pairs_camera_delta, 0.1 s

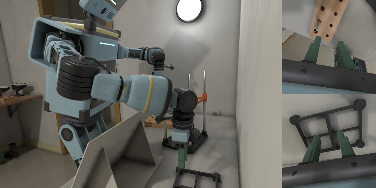R 140 221 584, 6 98 20, 38 -20 90, 36. L 126 -37 1165, 6 98 19, -24 20 -95, 34. Base. Camera 1176, -6 -98 -19

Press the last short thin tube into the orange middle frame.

R: position x=+0 y=+0 z=+0 | L: position x=-2 y=+26 z=+38 rotation rx=+0.1 ry=+0.0 rz=+0.0 | base forward=+0 left=+0 turn_left=+0.0
